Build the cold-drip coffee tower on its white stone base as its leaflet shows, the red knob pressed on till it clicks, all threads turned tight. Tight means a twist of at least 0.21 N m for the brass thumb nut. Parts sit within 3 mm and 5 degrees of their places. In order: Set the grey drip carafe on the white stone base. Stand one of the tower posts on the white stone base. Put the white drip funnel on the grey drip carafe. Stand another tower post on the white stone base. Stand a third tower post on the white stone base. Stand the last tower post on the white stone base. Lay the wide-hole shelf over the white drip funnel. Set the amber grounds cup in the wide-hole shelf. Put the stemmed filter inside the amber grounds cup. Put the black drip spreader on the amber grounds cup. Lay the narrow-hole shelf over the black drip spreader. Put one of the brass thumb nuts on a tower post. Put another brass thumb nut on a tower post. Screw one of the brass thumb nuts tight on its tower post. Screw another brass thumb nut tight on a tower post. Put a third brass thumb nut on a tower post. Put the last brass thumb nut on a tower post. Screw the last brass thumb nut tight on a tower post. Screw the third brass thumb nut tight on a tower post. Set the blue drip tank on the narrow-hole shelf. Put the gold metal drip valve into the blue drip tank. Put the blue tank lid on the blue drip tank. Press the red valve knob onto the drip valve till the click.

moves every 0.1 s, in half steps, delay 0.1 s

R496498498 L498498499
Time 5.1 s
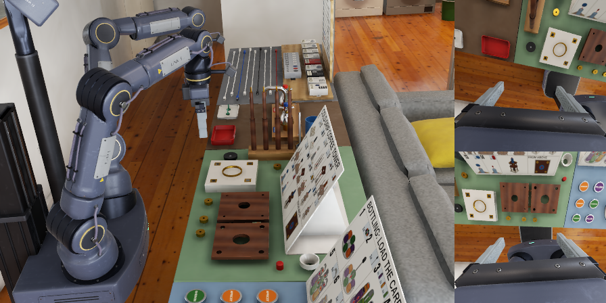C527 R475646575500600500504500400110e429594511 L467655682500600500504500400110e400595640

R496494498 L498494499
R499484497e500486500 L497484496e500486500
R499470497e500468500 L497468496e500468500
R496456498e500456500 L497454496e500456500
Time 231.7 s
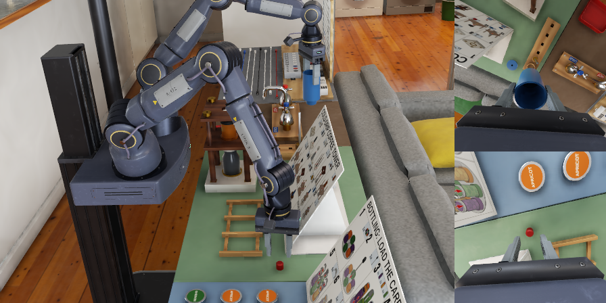C527 R520720527500600500402500522041e489595556 L563655679500600500470500595059e487581694

L458404472
L448416467e457464487
L433434461
L419454456
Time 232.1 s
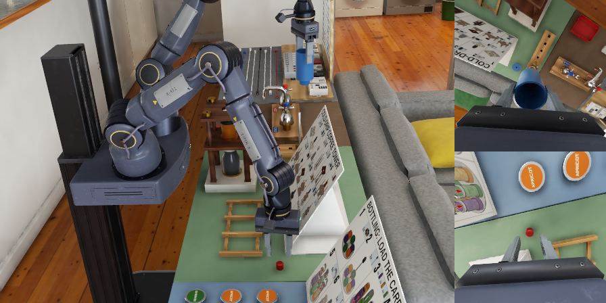C527 R520720527500600500402500522041e489595556 L556635674500600500470500595059e479574692

L408476456
L398492457
L394502460
L392506463
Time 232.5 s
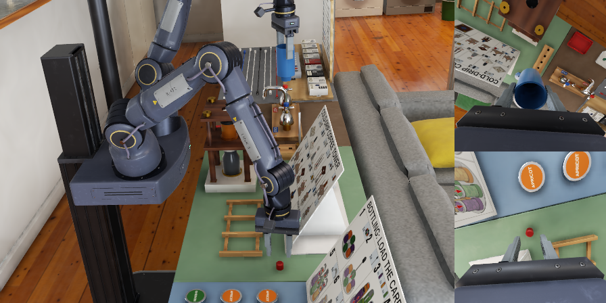C527 R520720527500600500402500522041e489595556 L538629664500600500470500595059e465566694

L393508466
L390512467
L391516465
L394520464
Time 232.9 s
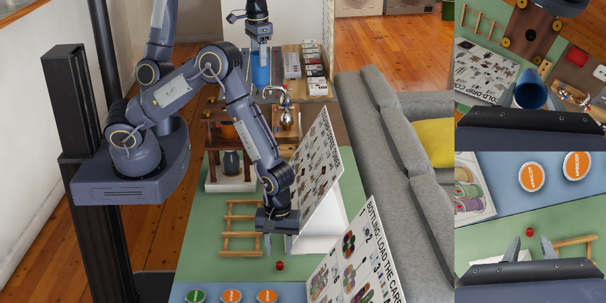C527 R520720527500600500402500522041e489595556 L516631657500600500470500595059e450562699

L401526464
L408530463
L431530471
L456524480
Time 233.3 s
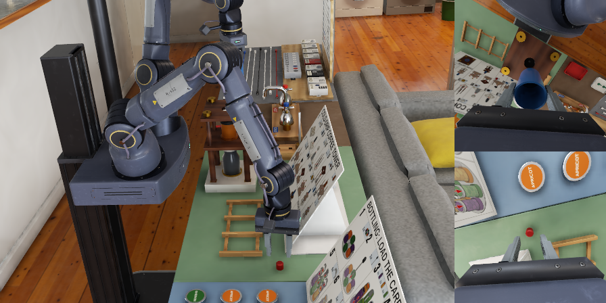C527 R520720527500600500402500522041e489595556 L496636649500600500470500595059e441561703

L478514490
L492504498
hold
hold
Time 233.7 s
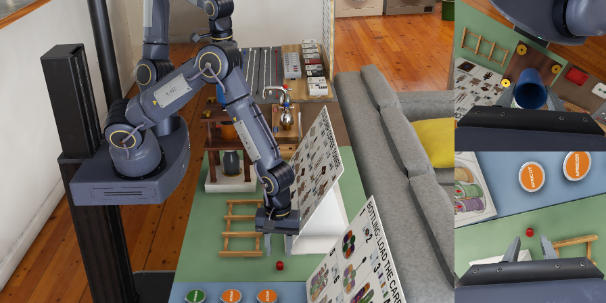C527 R520720527500600500402500522041e489595556 L490640646500600500470500595059e440561703

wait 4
L497508501
L497516501
L499520502
L499516502
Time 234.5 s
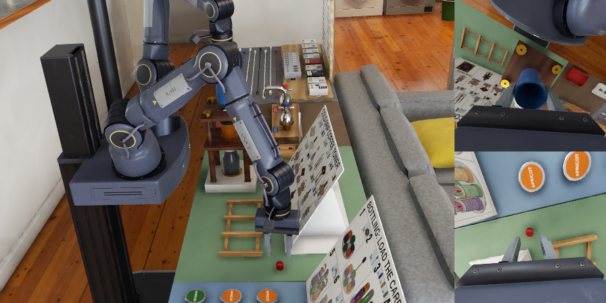C527 R520720527500600500402500522041e489595556 L490642646500600500470500595059e441561703

L497510501
hold
hold
hold
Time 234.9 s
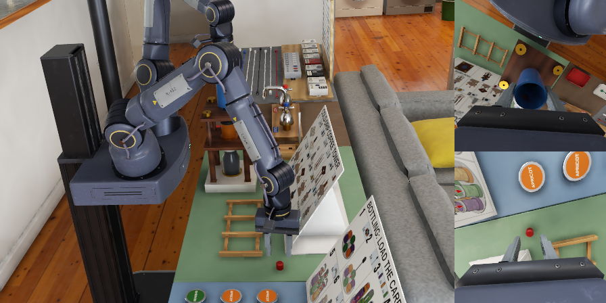C527 R520720527500600500402500522041e489595556 L490644646500600500470500595059e441561702

L497508501
L497516501
L499520502
L499516502
hold
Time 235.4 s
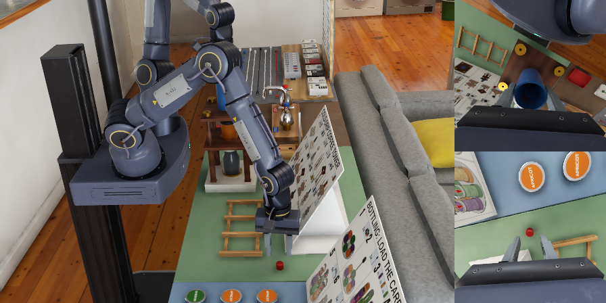C527 R520720527500600500402500522041e489595556 L490647646500600500470500595059e442561702

L497502501
hold
hold
L497502501500500500515
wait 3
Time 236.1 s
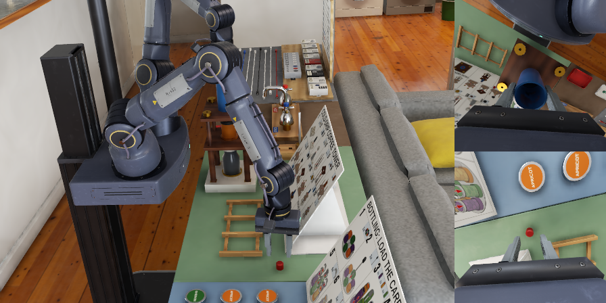C527 R520720527500600500402500522041e489595556 L490648646500600500470500595059e442561702

hold
hold
L497488501
L497470501
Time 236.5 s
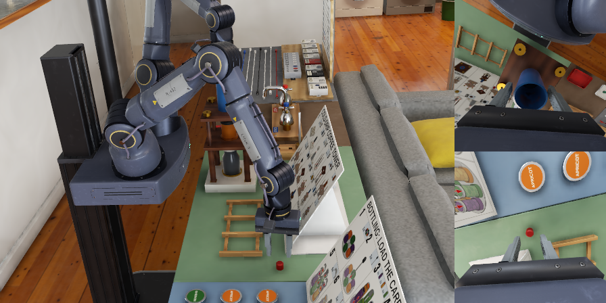C527 R520720527500600500402500522041e489595556 L490648646500600500470500595074e443561702

L499454502
L499448502
L507456504500498500460
L520468509500498500460
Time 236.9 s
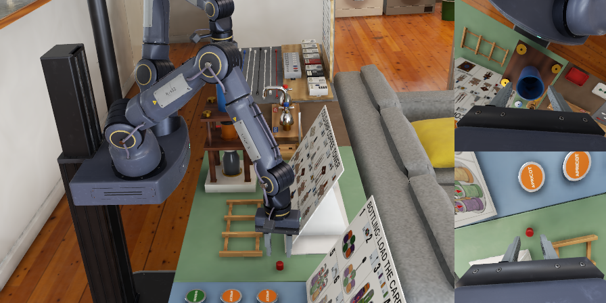C527 R520720527500600500402500522041e489595556 L490639646500600500470500595074e440561703

L542488519500496500460
L562510528500496500500
L575534537501494498460
L579550543501492498469
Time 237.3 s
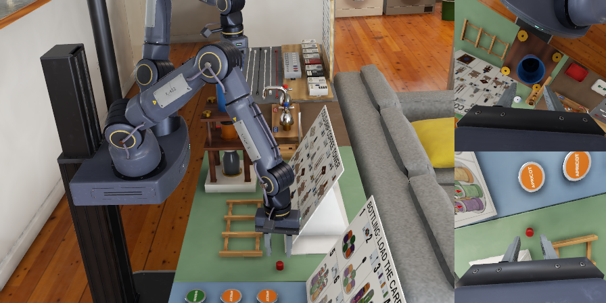C527 R520720527500600500402500522041e489595556 L501638651500600500467500595050e443561702

L579560548501490498500
L577564547500490500500
L574566548500488500500
L573566550499488497500
